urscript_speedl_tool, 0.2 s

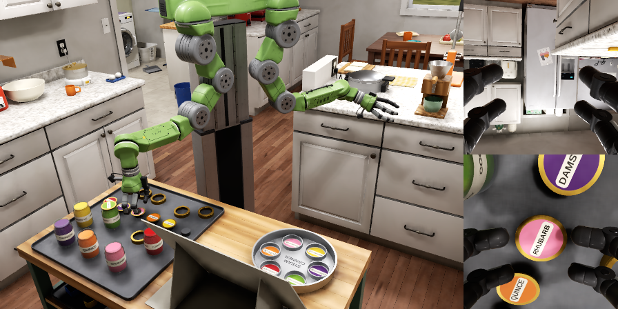R -386 846 1231, 0 100 0, 16 0 99, 48, tips 18 -32 130, 18 32 130, -18 32 131, -18 -32 130. L 693 712 1705, 86 35 -37, 40 0 92, 67, tips 18 42 147, 18 -42 147, -18 -42 147, -18 42 147. Base. Camera 883, -2 46 89, 100 5 0

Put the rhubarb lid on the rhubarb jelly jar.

speedl(in_tool([0.001, -0.002, 0.061, 0.00, 0.00, 0.00]), a=5) # right
rq_move(159) # right
set_thumb([0.000, 0.000, 0.000]) # right
set_index([0.000, 0.000, 0.000]) # right
set_middle([0.000, 0.000, 0.000]) # right
set_ring([0.000, 0.000, 0.000]) # right
speedl(in_tool([-0.001, -0.002, -0.001, 0.00, 0.00, 0.00]), a=5) # left
rq_move(118) # left
set_thumb([0.000, 0.000, 0.000]) # left
set_index([0.000, 0.000, 0.000]) # left
set_middle([0.000, 0.000, 0.000]) # left
set_ring([0.000, 0.000, 0.000]) # left
set_base([0.000, 0.000, 0.00])
